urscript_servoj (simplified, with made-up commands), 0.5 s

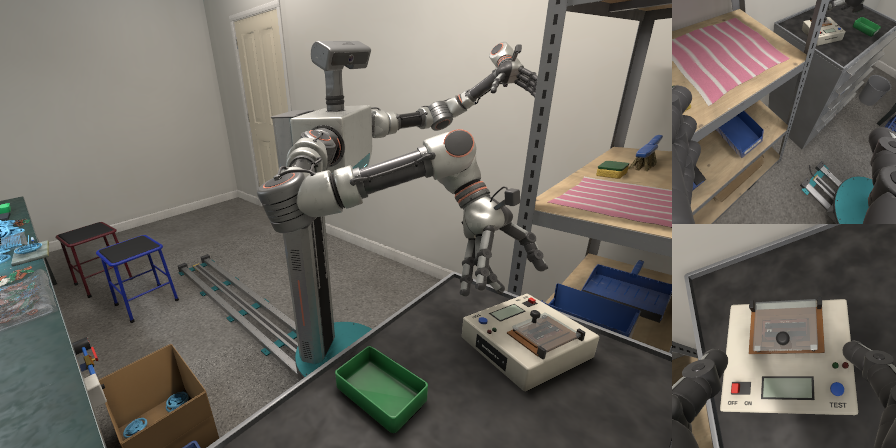R joints 66 79 -51 99 -128 80 -30, 594 -606 151, 54 -44 -72, -69 -72 -7, 88, tips 0 -53 146, 23 103 129, 0 53 147, -23 103 129. L joints 86 43 -44 66 -63 89 -133, 635 234 403, 19 -85 -48, -97 -24 5, 126, tips 0 76 145, 23 -74 147, 0 -74 147, -23 -74 147. Torso joints 729. Base. Camera 495 -1228 500, -33 86 -39, 94 33 -7
right: servoj([1.1454, 1.3853, -0.8830, 1.7203, -2.2327, 1.4013, -0.5156])
right: rq_move(77)
right: set_thumb([0.000, -0.053, 0.146])
right: set_index([0.023, 0.103, 0.129])
right: set_middle([0.000, 0.053, 0.147])
right: set_ring([-0.023, 0.103, 0.129])
left: servoj([1.4937, 0.7481, -0.7643, 1.1471, -1.0910, 1.5581, -2.3242])
left: rq_move(0)
left: set_thumb([0.000, 0.076, 0.145])
left: set_index([0.023, -0.074, 0.147])
left: set_middle([0.000, -0.074, 0.147])
left: set_ring([-0.023, -0.074, 0.147])
set_torso([0.729])
set_base([0.000, 0.000, 0.0000])

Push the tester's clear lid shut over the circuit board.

right: servoj([1.1574, 1.4529, -0.8483, 1.7932, -2.1518, 1.3835, -0.5244])
right: rq_move(0)
right: set_thumb([0.000, -0.076, 0.145])
right: set_middle([0.000, 0.074, 0.146])
set_base([0.000, 0.000, -0.0002])
